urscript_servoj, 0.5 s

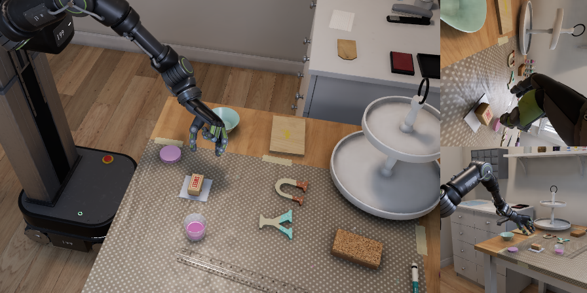R joints 127 1 8 90 78 45 -107, 595 -239 98, -1 -72 -70, 100 -2 0, 50, tips 16 16 113, 25 81 114, 6 84 114, -12 46 64, -26 44 58. Torso joints 713. Camera 775 -1002 953, -13 67 -73, 98 21 2
servoj([2.2178, 0.0193, 0.1384, 1.5718, 1.3551, 0.7801, -1.8690])
rq_move(102)
set_thumb([0.016, 0.016, 0.113])
set_index([0.025, 0.081, 0.114])
set_middle([0.006, 0.084, 0.114])
set_ring([-0.012, 0.046, 0.064])
set_little([-0.026, 0.044, 0.058])
set_torso([0.713])

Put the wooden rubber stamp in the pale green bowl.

servoj([2.1653, 0.0436, 0.0815, 1.5859, 1.2309, 0.7320, -1.7559])
rq_move(101)
set_thumb([0.016, 0.016, 0.114])
set_index([0.026, 0.084, 0.113])
set_middle([0.007, 0.084, 0.114])
